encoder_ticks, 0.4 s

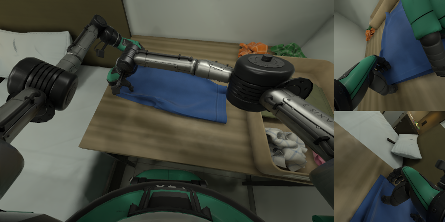R joints 81 -4 -92 65 65 -48 -5, 507 212 798, 17 -10 -98, 25 97 -5, 53, tips 15 13 125, 21 80 125, 4 81 125, -13 82 122, -28 84 109. L joints 71 14 -31 28 75 -79 -100, 667 174 797, 20 -6 -98, 2 100 -6, 54, tips 15 -12 125, 21 -81 125, 4 -81 125, -13 -82 122, -28 -84 109. Torso joints 222. Base. Head 2 52. Camera 137 3 1254, 49 3 -87, 4 -100 -1
2966,1999,1006,2790,2790,1505,1994,53,15,13,125,21,80,125,4,81,125,-13,82,122,-28,84,109,2861,2211,1695,2365,2903,1154,913,54,15,-12,125,21,-81,125,4,-81,125,-13,-82,122,-28,-84,109,222,0,0,2048,2075,2637

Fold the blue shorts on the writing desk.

2963,2002,1006,2790,2791,1511,1992,53,15,13,125,21,81,126,4,81,125,-13,80,122,-28,83,109,2854,2214,1697,2385,2888,1151,926,52,15,-14,124,21,-80,125,4,-81,125,-13,-78,122,-27,-80,109,221,0,0,2048,2075,2637
